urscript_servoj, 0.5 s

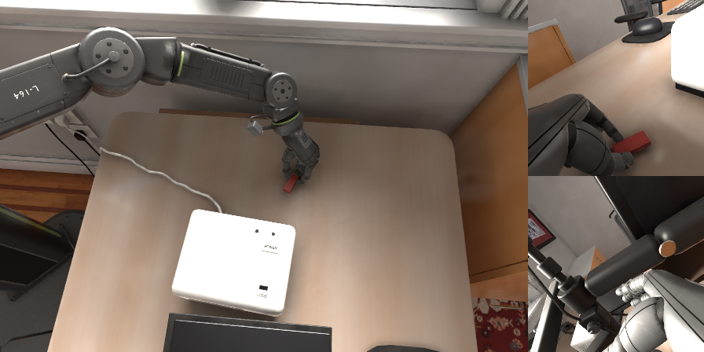R joints 59 49 -26 126 104 -62 80, 394 -53 415, -39 87 -29, 92 37 -14, 81, tips 13 -10 103, 18 89 104, 3 90 105, -11 90 102, -24 88 86. L joints -17 84 -19 43 166 -51 -56, 341 692 16, 14 -39 -91, -94 -33 0, 6, tips 13 -26 104, 13 -52 105, 5 -37 54, -8 -36 48, -19 -35 44. Torso joints 592. Camera 545 460 781, -30 22 -93, 64 76 -3
servoj([1.0365, 0.8468, -0.4621, 2.1925, 1.8118, -1.0787, 1.4042]) # right
rq_move(0) # right
set_thumb([0.013, -0.010, 0.103]) # right
set_index([0.018, 0.089, 0.104]) # right
set_middle([0.003, 0.090, 0.105]) # right
set_ring([-0.011, 0.090, 0.102]) # right
set_little([-0.024, 0.088, 0.086]) # right
servoj([-0.3016, 1.4608, -0.3321, 0.7575, 2.8899, -0.8855, -0.9734]) # left
rq_move(235) # left
set_thumb([0.013, -0.026, 0.104]) # left
set_index([0.013, -0.052, 0.105]) # left
set_middle([0.005, -0.037, 0.054]) # left
set_ring([-0.008, -0.036, 0.048]) # left
set_little([-0.019, -0.035, 0.044]) # left
set_torso([0.592])

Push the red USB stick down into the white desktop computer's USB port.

servoj([1.0376, 0.8462, -0.4631, 2.1926, 1.8106, -1.0788, 1.4053]) # right
servoj([-0.3841, 1.4432, -0.2327, 0.7573, 2.8599, -0.8927, -0.9732]) # left
rq_move(255) # left
set_thumb([0.014, -0.030, 0.103]) # left
set_index([0.014, -0.047, 0.104]) # left
set_middle([0.006, -0.037, 0.056]) # left
set_ring([-0.008, -0.035, 0.050]) # left
set_little([-0.018, -0.035, 0.044]) # left
